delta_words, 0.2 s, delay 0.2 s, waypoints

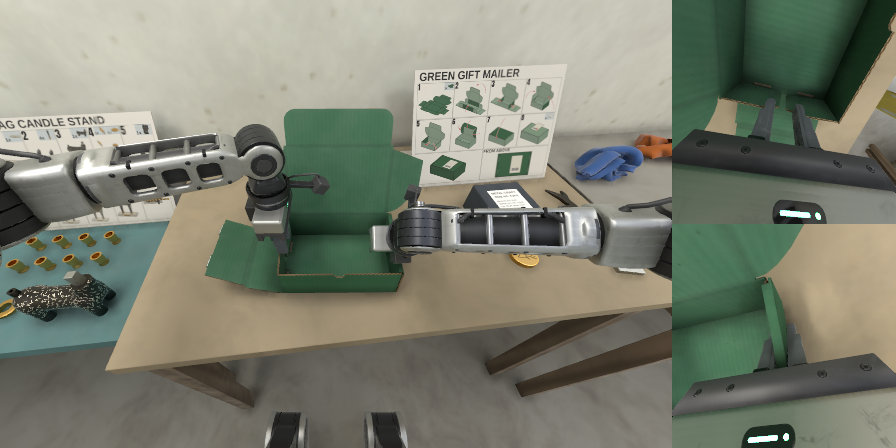R 121 462 347, -1 85 52, 100 0 1, 10. L -107 408 315, 0 100 2, 1 2 -100, 26. Base. Head 0 49. Camera 486, 0 75 66, 100 0 0

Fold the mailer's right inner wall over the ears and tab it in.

R right 2 down 4 away 2 tipaway 0 close 1 L left 10 up 31 tipnear 1 close 16 B500500500
